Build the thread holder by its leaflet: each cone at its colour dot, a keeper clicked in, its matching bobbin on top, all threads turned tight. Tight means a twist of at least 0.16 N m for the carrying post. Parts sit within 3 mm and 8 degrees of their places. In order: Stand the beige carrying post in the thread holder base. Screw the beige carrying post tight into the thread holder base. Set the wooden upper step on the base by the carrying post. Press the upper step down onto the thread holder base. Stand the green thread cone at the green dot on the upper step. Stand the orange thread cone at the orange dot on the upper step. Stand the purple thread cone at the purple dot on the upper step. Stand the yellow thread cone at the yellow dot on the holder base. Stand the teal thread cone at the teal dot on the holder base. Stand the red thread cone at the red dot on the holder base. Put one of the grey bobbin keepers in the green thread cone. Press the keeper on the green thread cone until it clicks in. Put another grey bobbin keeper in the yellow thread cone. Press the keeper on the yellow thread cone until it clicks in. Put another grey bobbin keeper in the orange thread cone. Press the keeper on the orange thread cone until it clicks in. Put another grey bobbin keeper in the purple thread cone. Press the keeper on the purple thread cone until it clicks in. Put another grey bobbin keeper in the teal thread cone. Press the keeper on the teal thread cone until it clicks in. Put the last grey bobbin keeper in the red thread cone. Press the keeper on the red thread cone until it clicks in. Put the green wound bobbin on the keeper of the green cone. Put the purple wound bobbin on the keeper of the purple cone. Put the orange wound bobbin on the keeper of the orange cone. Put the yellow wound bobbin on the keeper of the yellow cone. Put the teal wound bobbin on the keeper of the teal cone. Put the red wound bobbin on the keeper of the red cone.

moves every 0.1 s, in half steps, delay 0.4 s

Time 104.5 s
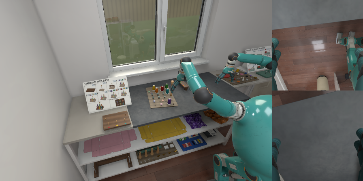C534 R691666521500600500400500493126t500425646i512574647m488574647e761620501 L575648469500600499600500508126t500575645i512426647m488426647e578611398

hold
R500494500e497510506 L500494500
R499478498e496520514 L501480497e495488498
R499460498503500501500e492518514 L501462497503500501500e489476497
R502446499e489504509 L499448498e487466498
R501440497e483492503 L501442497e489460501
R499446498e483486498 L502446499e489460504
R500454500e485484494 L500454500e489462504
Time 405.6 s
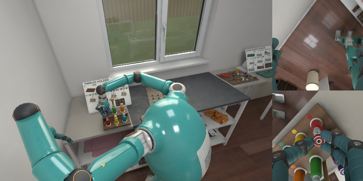C534 R424685448497600501410497543009t500486645i512512646m488512647e491624486 L399630333500600500560500580126t500575645i512426647m488426647e450594284

R503506498506500503500
R503508498
R502510499
R500512500
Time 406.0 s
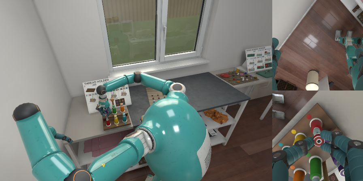C534 R424685449496600501410496543009t500486645i512512646m488512647e491625486 L399630333500600500560500580126t500575645i512426647m488426647e450594284

R500512500
R500512500
R500512500
R500512500
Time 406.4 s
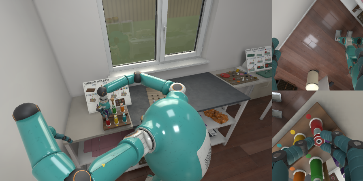C534 R425687448495600504410494543009t500486645i512512646m488512647e491625486 L399630333500600500560500580126t500575645i512426647m488426647e450594284

R500512500
R500510500
R500508500
R500508500
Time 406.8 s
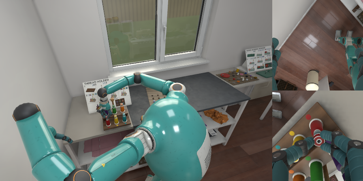C534 R425689448495600504410494543009t500486645i512512646m488512647e491626486 L399630333500600500560500580126t500575645i512426647m488426647e450594284

R500508500
R500508500
R500508500
R500508500
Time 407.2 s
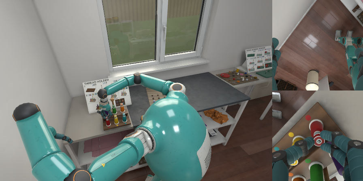C534 R425691448495600503410494543009t500486645i512512646m488512647e491628486 L399630333500600500560500580126t500575645i512426647m488426647e450594284

R500500500
hold
hold
hold
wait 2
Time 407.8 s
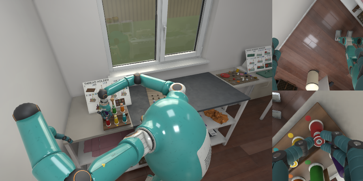C534 R425692448495600503410494543009t500486645i512512646m488512646e491628486 L399630333500600500560500580126t500575645i512426647m488426647e450594284

Rt500503499i500497499m500497499
R500502500t500501500i500499500m500499500
Rt500499500i500502500m500502500
R500496500t500497500i500503500m500503500
R500482500t500496500i500504500m500504500
R501460502t500492500i500509500m500509500
R501432502t500493500m500509500
R501410506t500495500i500506500
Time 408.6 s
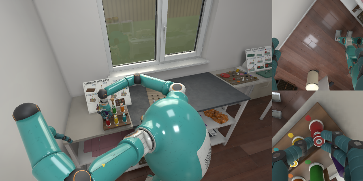C534 R425692448495600503410494543012t500485645i512514647m488513647e491628486 L399630333500600500560500580126t500575645i512426647m488426647e450594284

R506394515t500497500
R512390525e520438507
R519400542
R525418553
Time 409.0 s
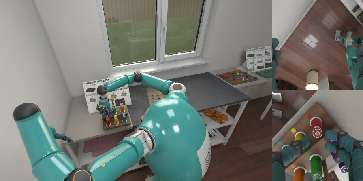C534 R425681449495600503410494543028t500477645i512522647m488522647e491624486 L399630333500600500560500580126t500575645i512426647m488426647e450594284

R523442546
R517462534
R508482518
hold
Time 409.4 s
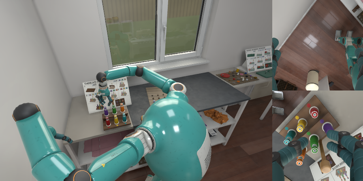C534 R428659456494600503410493543032t500475645i512524647m488524647e495612488 L399630333500600500560500580126t500575645i512426647m488426647e450594284

hold
hold
hold
hold
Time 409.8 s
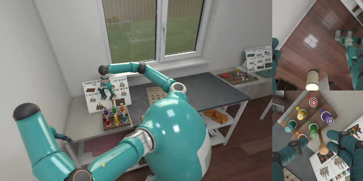C534 R431652462495600503410494543032t500475645i512524647m488524647e500608492 L399630333500600500560500580126t500575645i512426647m488426647e450594284

hold
hold
hold
hold
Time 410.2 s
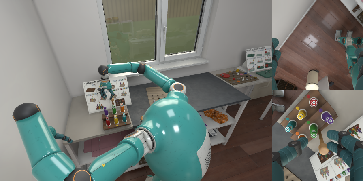C534 R431652462495600503410494543032t500475645i512524647m488524647e500608492 L399630333500600500560500580126t500575645i512426647m488426647e450594284

hold
hold
hold
hold
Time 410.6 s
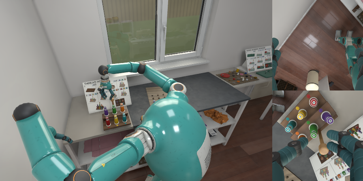C534 R431652462495600503410494543032t500475645i512524647m488524647e500608492 L399630333500600500560500580126t500575645i512426647m488426647e450594284

done
